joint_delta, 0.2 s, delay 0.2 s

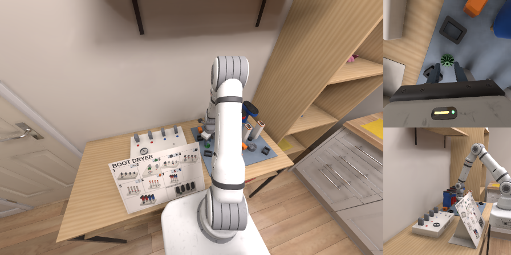R joints 18 39 120 0 21 -49, 488 -140 61, 0 0 -100, 50 -87 0, 35. Torso joints 581. Base. Head -17 47. Camera 0 127 792, 65 -20 -73, -29 -96 0

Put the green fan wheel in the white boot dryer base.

R501515497500487499493 B500500500
